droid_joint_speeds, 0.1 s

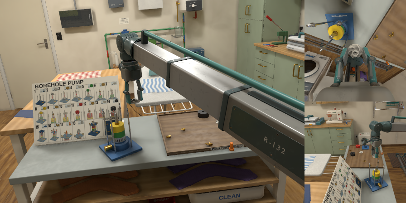R joints -26 101 203 203 0 -101 -1, 817 370 225, 0 -1 -100, 45 -89 0, 41. Torso joints 663. Camera -205 356 581, 94 -5 -35, -9 -99 -8

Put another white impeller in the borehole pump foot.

[-0.19, -0.02, 0.034, 0.034, 0.00, 0.02, 0.19, 0.61, 0.000]
